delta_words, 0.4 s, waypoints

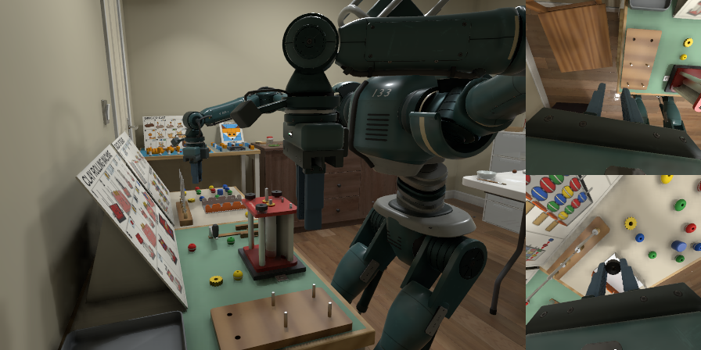R -238 268 1153, 1 100 1, 19 -1 98, 24. L 58 146 412, 0 100 0, -14 0 99, 29. Base. Camera 372, 0 22 98, 100 1 0

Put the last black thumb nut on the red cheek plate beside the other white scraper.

R right 38 up 16 near 60 ccw 35 tipright 1 close 24 L right 0 B500500500
